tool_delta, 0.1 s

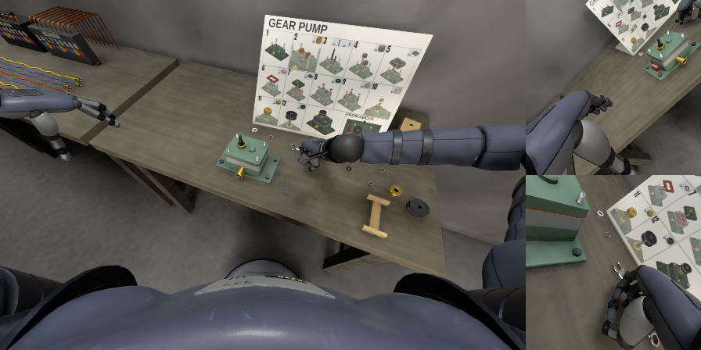R 154 533 377, 0 100 0, -31 0 95, 6, tips 18 31 107, 19 61 108, 6 43 66, -10 40 59, -21 41 53. L -391 312 291, 0 100 0, -52 0 -86, 96, tips 15 12 123, 21 -106 124, 4 -106 125, -13 -107 122, -28 -104 102. Base. Head 1 58. Camera 1405, 0 85 52, 100 0 0

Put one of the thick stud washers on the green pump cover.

R502500495500500498494t500503498i501496498m500500499r500500499l500500499 L500500500 B500500500
